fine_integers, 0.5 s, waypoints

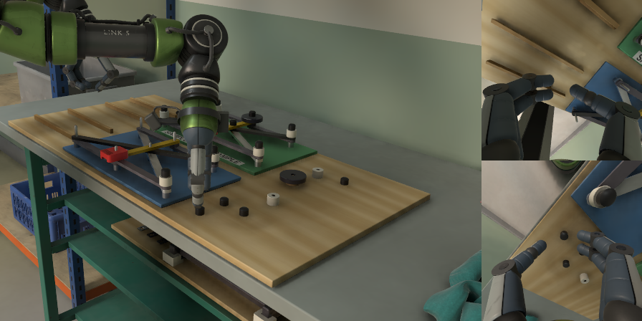R 348 -416 60, 0 0 -100, 66 75 0, 47, tips 0 -33 145, 12 31 146, -12 31 146. L 439 87 107, 0 0 -100, 41 -91 0, 21, tips 0 20 129, 12 -19 131, -12 -19 131. Base. Camera -161 -1029 429, 65 66 -37, 72 -69 4
34780,-41609,5971,11099,29370,20,4671,0,-3255,14530,1152,3123,14633,-1151,3130,14643,43873,8651,10688,30667,6652,58,2145,0,1970,12915,1151,-1887,13097,-1152,-1885,13090,0,0,0

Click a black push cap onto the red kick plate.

35044,-41579,4009,11099,29369,22,2619,0,-2143,14487,1151,2066,14590,-1152,2073,14599,43876,8637,10688,30654,6649,53,2138,0,1975,12909,1151,-1878,13082,-1151,-1876,13073,3,2,-1
